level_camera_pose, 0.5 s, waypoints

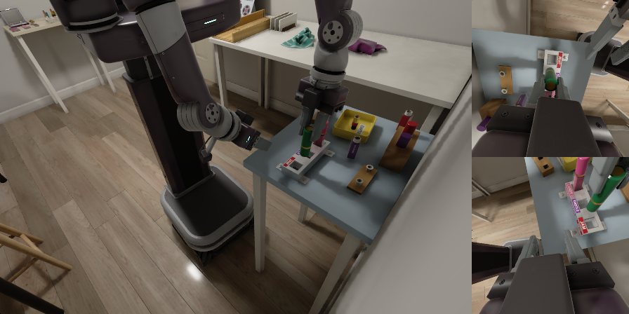R 29 410 498, 53 71 47, 66 1 -75, 54. L 154 371 468, -13 99 -10, -67 -1 74, 24. Base. Camera 490, -5 68 73, 100 7 0
R507603375553571547566501425054 L539593367487599490433499574024 B500500500

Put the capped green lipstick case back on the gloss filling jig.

L549602354486598489434499575000
